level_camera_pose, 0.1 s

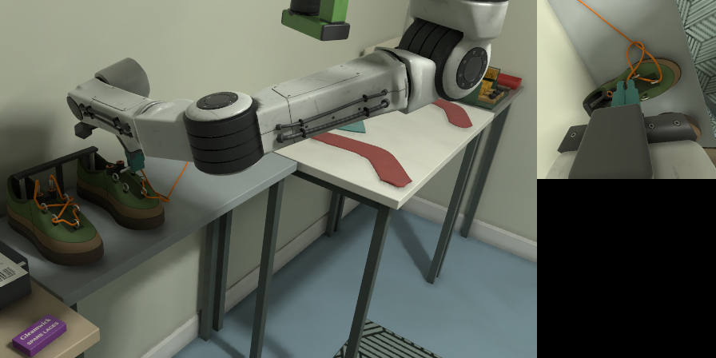R -225 541 1035, 0 91 41, 59 33 -74, 5. Camera 664, 5 47 88, 99 -10 0
R444635509500591541559533426005

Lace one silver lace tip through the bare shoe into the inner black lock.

R443637509500591541558533426000
